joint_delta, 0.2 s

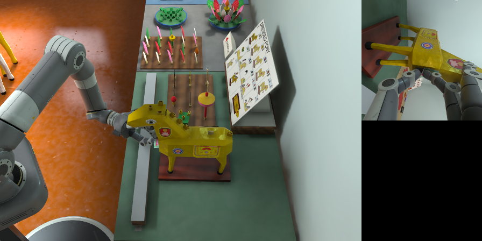R joints -33 72 6 101 -125 115 129, 576 57 173, 53 -85 -3, 11 3 99, 4, tips 0 -15 175, 30 106 172, 0 12 177, -30 95 176. Torso joints 824. Base. Camera 279 -698 1266, 31 55 -78, 87 -50 -1

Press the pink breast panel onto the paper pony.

R504498501500500495501502t500501500i500502498m500502501r500500500 B500500500
